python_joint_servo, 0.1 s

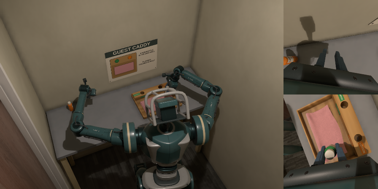R joints 94 35 -88 80 -70 81 -51, 528 -109 115, -4 38 -92, 99 12 1, 31. L joints 85 73 -79 84 -95 65 4, 563 471 115, 53 -5 -85, -12 -99 -1, 28. Torso joints 305. Base. Camera -817 216 1589, 67 -7 -74, -12 -99 -2
right.servo_j([1.641, 0.603, -1.532, 1.403, -1.223, 1.405, -0.897])
right.gripper.move(0.031)
left.servo_j([1.492, 1.276, -1.374, 1.470, -1.655, 1.135, 0.069])
left.gripper.move(0.028)
torso.move(0.305)
base.move(0.000, 0.000, 0.000)

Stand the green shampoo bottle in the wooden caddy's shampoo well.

right.servo_j([1.643, 0.605, -1.533, 1.405, -1.223, 1.411, -0.900])
right.gripper.move(0.026)
left.servo_j([1.493, 1.279, -1.374, 1.473, -1.658, 1.136, 0.071])
base.move(0.000, 0.000, 0.001)
